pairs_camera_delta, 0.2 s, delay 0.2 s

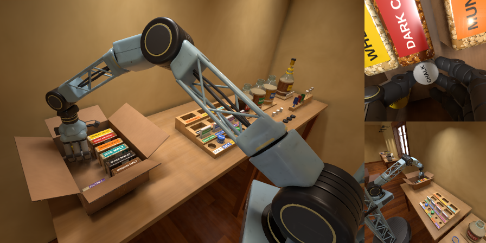R -453 144 865, -4 84 54, 37 52 -77, 28, tips 0 -26 175, 30 25 178, 0 25 178, -30 20 177. Base. Camera 667, 5 -84 -54

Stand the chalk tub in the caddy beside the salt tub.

position x=+0 y=-5 z=-3 rotation rx=-0.1 ry=+0.8 rz=+0.5 grip=-15 thumb thumb_x=+0 thumb_y=+5 thumb_z=-2 index index_x=+0 index_y=-5 index_z=-1 middle middle_x=+0 middle_y=-3 middle_z=-1 ring ring_x=+0 ring_y=+0 ring_z=+0 | base forward=+0 left=+0 turn_left=+0.0
